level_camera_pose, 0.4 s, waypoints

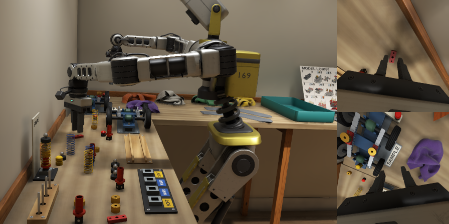R -252 234 1758, 0 100 0, 63 0 77, 44. L -312 348 1251, 0 100 0, -73 0 69, 26. Base. Camera 384, 1 21 98, 100 -7 0
R437558690500600500563500577044 L422587563500600500427500569026 B500500500

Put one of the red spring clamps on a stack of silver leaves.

R437558689 L423593563500600500427500568026
